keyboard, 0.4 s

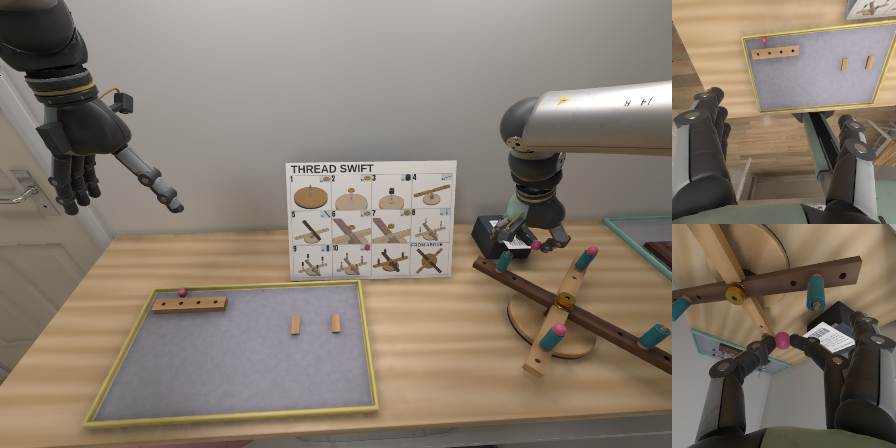R 423 433 462, 43 90 10, -57 19 80, 13, tips 0 -18 144, 23 78 145, 0 13 146, -23 86 142. L -316 258 369, 0 100 0, 99 0 -12, 126, tips 0 76 145, 23 -74 147, 0 -74 147, -23 -74 147. Base. Camera 613, 0 64 77, 100 0 0

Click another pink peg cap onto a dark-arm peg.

R> a6 r18 w10 k6 q29 l7 x12
